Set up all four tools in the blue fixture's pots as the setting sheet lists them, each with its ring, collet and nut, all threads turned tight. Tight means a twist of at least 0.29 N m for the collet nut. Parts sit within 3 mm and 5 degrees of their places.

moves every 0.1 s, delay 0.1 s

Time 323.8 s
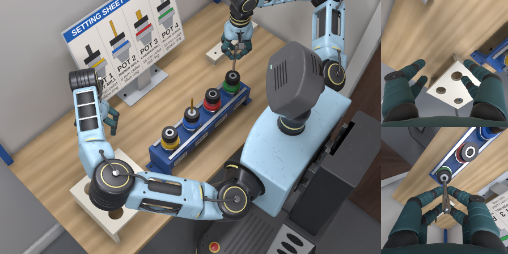C559 R534757470500600501400500496003t518492631i519511631m481505630r481495630e603720498 L430777414500600500600500493070t519543631i519457631m481457631r481543631e456720341

hold
hold
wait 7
R501500500
R501501502501500500500
R502502504
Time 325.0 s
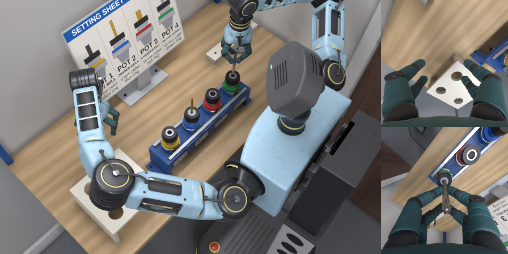C559 R534759469500600500400500495003t518492631i519511631m481505630r481495630e603721498 L431776414500600500600500493070t519543631i519457631m481457631r481543631e456720341

R502504503t500515493i500474485
R502505502
R501506501
R501507500
R501507499
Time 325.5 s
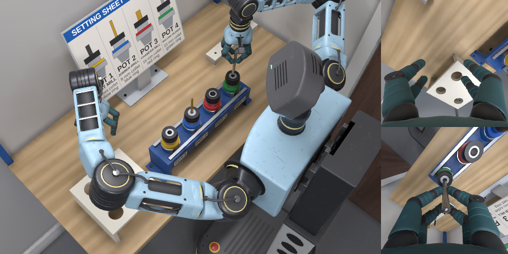C559 R534761470500600500400500495003t518492631i519511631m481505630r481495630e604722498 L431776414500600500600500493070t519543631i519457631m481457631r481543631e456720341

R501507499
R501506499
R501499499
hold
hold
